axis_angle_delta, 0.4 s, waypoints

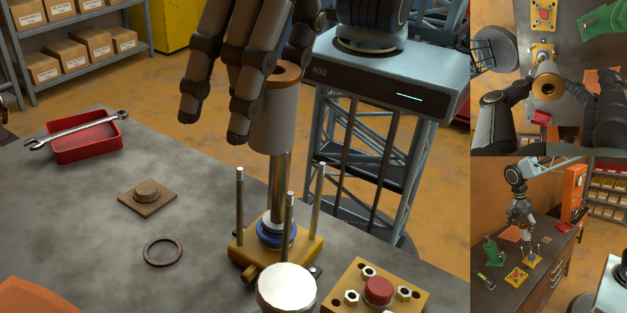R 645 114 1193, 1 1 -100, 100 -1 1, 49, tips 0 -38 175, 30 99 175, 0 34 178, -30 99 175. Base. Camera 1010 342 1398, -65 -49 -58, -61 79 0

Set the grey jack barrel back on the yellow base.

position: -2.4 0.3 -0.2; rotation: -0.01 1.00 -0.06 0.6; gripper: 3.5; thumb: 0.0 2.4 -0.7; index: 0.0 0.0 0.0; middle: 0.0 -3.5 -1.3; ring: 0.0 0.0 0.0
base: 0.0 0.0 0.0
